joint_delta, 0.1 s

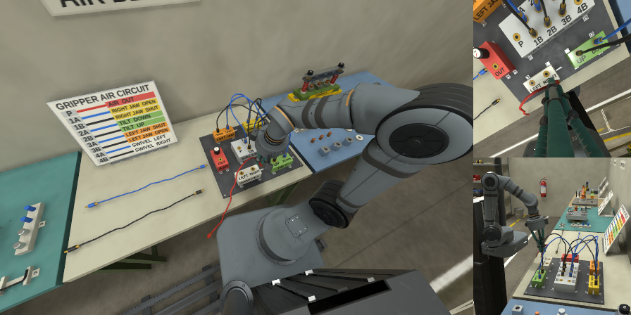R joints 76 -107 -3 131 -20 48 3, 354 -27 149, 21 3 -98, 34 -94 4, 11. Torso joints 735. Base. Head -13 55. Camera 10 153 708, 56 -13 -82, -22 -98 0

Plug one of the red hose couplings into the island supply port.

R512528521491546369566489 B500500500
